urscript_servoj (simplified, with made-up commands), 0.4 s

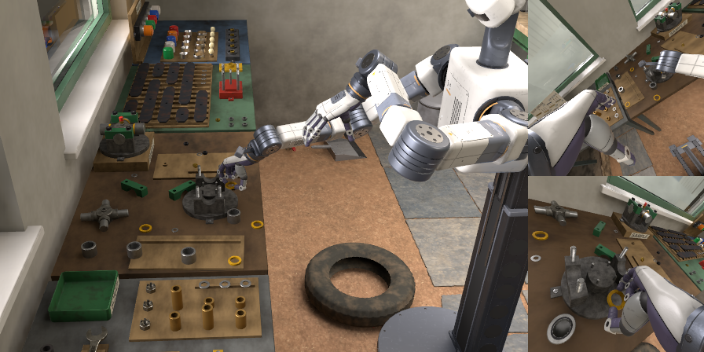R joints 49 11 -42 59 4 -74 79, 737 -170 64, 14 15 -98, 73 -69 1, 20, tips 17 22 107, 17 70 108, 6 44 66, -10 42 59, -21 41 53. L joints 102 35 -80 123 70 -97 85, 476 73 367, 0 0 -100, -100 0 0, 96, tips 15 12 123, 21 -106 124, 4 -106 125, -13 -107 122, -28 -104 102. Torso joints 746. Base. Camera 720 1419 1085, -5 -85 -52, -100 5 1
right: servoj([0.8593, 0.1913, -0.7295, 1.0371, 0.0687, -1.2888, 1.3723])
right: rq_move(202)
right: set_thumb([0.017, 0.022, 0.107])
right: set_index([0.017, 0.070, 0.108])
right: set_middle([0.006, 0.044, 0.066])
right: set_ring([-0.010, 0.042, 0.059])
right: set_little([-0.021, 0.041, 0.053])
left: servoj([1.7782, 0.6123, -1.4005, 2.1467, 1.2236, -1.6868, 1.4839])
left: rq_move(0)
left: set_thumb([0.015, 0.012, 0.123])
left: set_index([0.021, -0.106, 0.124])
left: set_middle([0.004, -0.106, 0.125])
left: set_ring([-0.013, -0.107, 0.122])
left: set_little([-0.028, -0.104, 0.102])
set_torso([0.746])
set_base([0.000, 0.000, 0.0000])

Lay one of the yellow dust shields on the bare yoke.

right: servoj([0.9619, 0.1839, -0.7076, 1.0139, 0.0628, -1.4509, 1.4534])
right: rq_move(241)
right: set_thumb([0.018, 0.037, 0.102])
right: set_index([0.019, 0.055, 0.102])
right: set_middle([0.006, 0.044, 0.065])
right: set_ring([-0.011, 0.043, 0.058])
right: set_little([-0.021, 0.042, 0.052])
left: servoj([1.7797, 0.6114, -1.3994, 2.1449, 1.2256, -1.6879, 1.4828])
set_torso([0.745])
